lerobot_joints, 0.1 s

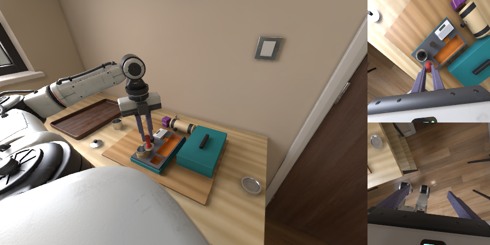R joints 114 45 -87 122 -65 98 -101, 336 -160 1002, 0 0 -100, 0 -100 0, 128. L joints 104 110 -88 120 94 -105 92, 256 502 919, 1 -1 -100, 99 -16 1, 18. Torso joints 291. Base. Head 54 34. Camera 121 72 1279, 48 67 -57, 81 -58 0
{"right_j1.pos": 114.2, "right_j2.pos": 45.2, "right_j3.pos": -87.1, "right_j4.pos": 122.0, "right_j5.pos": -64.7, "right_j6.pos": 97.6, "right_j7.pos": -101.1, "right_grip.pos": 100, "left_j1.pos": 103.7, "left_j2.pos": 109.6, "left_j3.pos": -87.6, "left_j4.pos": 120.2, "left_j5.pos": 94.3, "left_j6.pos": -104.9, "left_j7.pos": 91.7, "left_grip.pos": 14, "t1.pos": 291.4, "forward.pos": 0.0, "left.pos": 0.0, "turn_left.pos": 0.0, "pan.pos": 54.3, "tilt.pos": 34.4}

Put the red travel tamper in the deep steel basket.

{"right_j1.pos": 114.0, "right_j2.pos": 45.3, "right_j3.pos": -87.2, "right_j4.pos": 122.2, "right_j5.pos": -64.9, "right_j6.pos": 97.4, "right_j7.pos": -101.0, "right_grip.pos": 100, "left_j1.pos": 101.0, "left_j2.pos": 112.9, "left_j3.pos": -86.5, "left_j4.pos": 117.3, "left_j5.pos": 92.7, "left_j6.pos": -104.1, "left_j7.pos": 89.8, "left_grip.pos": 8, "t1.pos": 293.2, "forward.pos": 0.0, "left.pos": 0.0, "turn_left.pos": 0.0, "pan.pos": 54.1, "tilt.pos": 34.5}
